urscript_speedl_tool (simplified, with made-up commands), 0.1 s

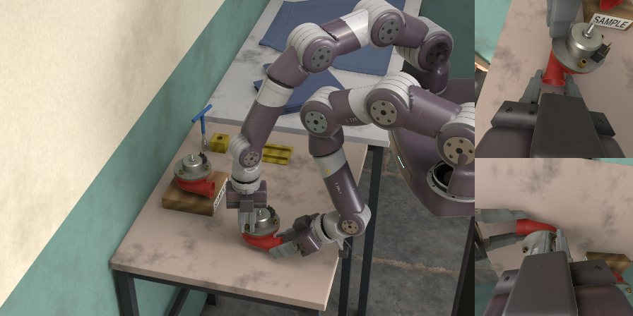R -9 1190 1354, 0 100 -1, -100 0 0, 13. L 69 1242 1336, -74 61 27, 35 1 94, 46. Base. Camera 1269, -2 59 81, 100 3 0

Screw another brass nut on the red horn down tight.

right: speedl(in_tool([-0.001, 0.023, -0.003, -0.02, -0.01, 1.84]), a=5)
right: rq_move(255)
left: speedl(in_tool([0.000, 0.000, 0.000, 0.00, 0.00, 0.00]), a=5)
left: rq_move(152)
set_base([0.000, 0.000, 0.00])
